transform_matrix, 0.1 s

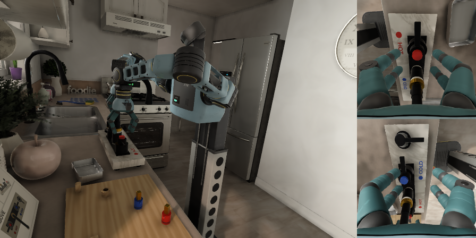R 384 -190 183, -1 -1 -100, -100 7 1, 56, tips 19 -36 131, 19 36 131, -19 36 131, -19 -36 131. L 433 35 151, 0 0 -100, 100 -6 0, 55, tips 19 36 131, 19 -36 131, -19 -36 131, -19 36 131. Base. Camera 677 818 412, -54 -81 -24, -84 53 9
right matrix: -0.067 -0.998 -0.011 0.384 -0.998 0.067 -0.014 -0.190 0.015 0.011 -1.000 0.183; gripper: 0.056; thumb: 0.019 -0.036 0.131; index: 0.019 0.036 0.131; middle: -0.019 0.036 0.131; ring: -0.019 -0.036 0.131
left matrix: 0.060 0.998 0.003 0.433 0.998 -0.060 0.001 0.035 0.001 0.003 -1.000 0.151; gripper: 0.055; thumb: 0.019 0.036 0.131; index: 0.019 -0.036 0.131; middle: -0.019 -0.036 0.131; ring: -0.019 0.036 0.131
base: 0.000 0.000 0.000

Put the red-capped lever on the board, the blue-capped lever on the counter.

right matrix: -0.059 -0.998 0.006 0.413 -0.998 0.059 -0.006 -0.163 0.006 -0.006 -1.000 0.157; index: 0.019 0.037 0.131; middle: -0.019 0.037 0.131; ring: -0.019 -0.037 0.131
left matrix: 0.059 0.998 0.004 0.433 0.998 -0.059 -0.001 0.034 -0.001 0.004 -1.000 0.150
